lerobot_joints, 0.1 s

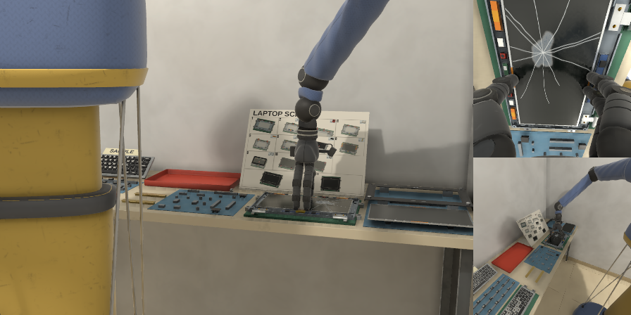R joints 77 82 -119 102 -49 -10 -50, 480 -673 26, 0 0 -100, -92 39 0, 128, tips 0 -76 177, 15 74 178, -15 74 178. Torso joints 915. Base. Camera -1107 -268 442, 98 -12 -18, -12 -99 0
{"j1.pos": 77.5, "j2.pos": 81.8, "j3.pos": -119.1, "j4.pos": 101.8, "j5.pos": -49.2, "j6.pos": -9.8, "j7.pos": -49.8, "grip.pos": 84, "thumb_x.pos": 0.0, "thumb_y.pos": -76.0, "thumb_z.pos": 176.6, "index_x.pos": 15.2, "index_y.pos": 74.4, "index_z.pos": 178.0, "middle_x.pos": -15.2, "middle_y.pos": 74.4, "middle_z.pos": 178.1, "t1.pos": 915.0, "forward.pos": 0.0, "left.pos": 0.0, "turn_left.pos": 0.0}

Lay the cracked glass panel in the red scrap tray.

{"j1.pos": 77.3, "j2.pos": 81.8, "j3.pos": -119.2, "j4.pos": 101.9, "j5.pos": -48.9, "j6.pos": -10.0, "j7.pos": -49.8, "grip.pos": 71, "thumb_x.pos": 0.0, "thumb_y.pos": -68.0, "thumb_z.pos": 176.9, "index_x.pos": 15.2, "index_y.pos": 65.3, "index_z.pos": 178.3, "middle_x.pos": -15.2, "middle_y.pos": 65.3, "middle_z.pos": 178.4, "t1.pos": 914.9, "forward.pos": 0.0, "left.pos": 0.0, "turn_left.pos": 0.0}
